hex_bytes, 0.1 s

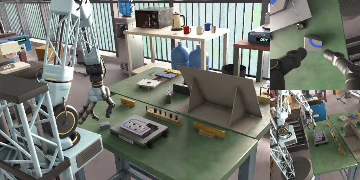R -242 689 1346, -1 100 1, -91 0 -41, 35, tips 0 -30 176, 30 125 157, 0 28 178, -30 125 157. Camera 767, -4 38 92, 100 9 0

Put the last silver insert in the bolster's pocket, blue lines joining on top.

8097F9835800800800C49800800800800800800800800800800800800
